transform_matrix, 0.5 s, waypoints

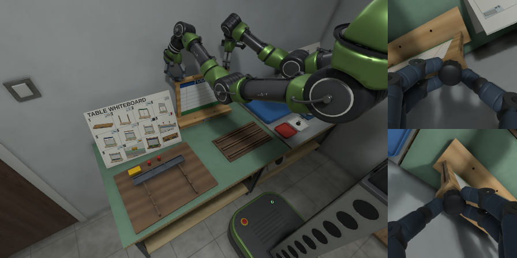R 741 -30 314, -7 7 -100, -66 74 9, 18, tips 0 -17 144, 12 18 146, -12 17 146. L 768 281 314, -6 -8 -100, 58 81 -9, 18, tips 0 17 145, 12 -19 146, -12 -17 146. Base. Camera -37 666 874, 58 -36 -73, -52 -86 1
right matrix: -0.746 -0.663 -0.067 0.741 -0.666 0.743 0.066 -0.030 0.006 0.094 -0.996 0.314; gripper: 0.018; thumb: 0.000 -0.017 0.144; index: 0.012 0.018 0.146; middle: -0.012 0.017 0.146
left matrix: -0.811 0.582 -0.057 0.768 0.585 0.808 -0.075 0.281 0.002 -0.095 -0.996 0.314; gripper: 0.018; thumb: 0.000 0.017 0.145; index: 0.012 -0.019 0.146; middle: -0.012 -0.017 0.146
base: 0.000 0.000 0.000

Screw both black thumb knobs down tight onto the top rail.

right matrix: -0.952 -0.305 -0.034 0.741 -0.307 0.949 0.079 -0.030 0.008 0.086 -0.996 0.315; gripper: 0.021; thumb: 0.000 -0.020 0.144; index: 0.012 0.020 0.146; middle: -0.012 0.019 0.146
left matrix: -0.508 0.858 -0.079 0.768 0.862 0.506 -0.044 0.282 0.002 -0.091 -0.996 0.314; gripper: 0.022; thumb: 0.000 0.020 0.145; index: 0.012 -0.021 0.147; middle: -0.012 -0.019 0.146
